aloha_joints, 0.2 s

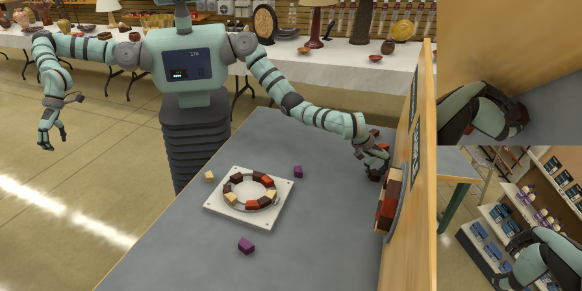R joints 38 108 -38 124 85 -69 89, 428 -427 173, 0 -1 -100, 92 -39 0, 41, tips 12 12 104, 17 66 105, 4 67 105. L joints 42 34 20 58 18 -109 97, 524 598 25, 0 0 -100, -2 -100 0, 20, tips 12 -23 104, 17 -55 105, 3 -56 105. Torso joints 283. Base. Camera 1260 124 676, -83 -2 -56, 2 100 -8
[0.738, 0.601, 0.357, 1.009, 0.309, -1.895, 1.701, 0.25, 0.012, -0.023, 0.104, 0.017, -0.055, 0.105, 0.003, -0.056, 0.105, 0.656, 1.887, -0.660, 2.165, 1.489, -1.201, 1.551, 0.51, 0.012, 0.012, 0.104, 0.017, 0.066, 0.105, 0.004, 0.067, 0.105, 0.283, 0.000, 0.000, 0.000]

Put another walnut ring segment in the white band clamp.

[0.750, 0.597, 0.375, 1.043, 0.316, -1.942, 1.691, 0.07, 0.014, -0.043, 0.097, 0.017, -0.042, 0.101, 0.003, -0.050, 0.103, 0.655, 1.888, -0.660, 2.164, 1.488, -1.200, 1.551, 0.51, 0.013, 0.012, 0.104, 0.017, 0.066, 0.105, 0.004, 0.067, 0.105, 0.283, 0.000, 0.000, 0.000]
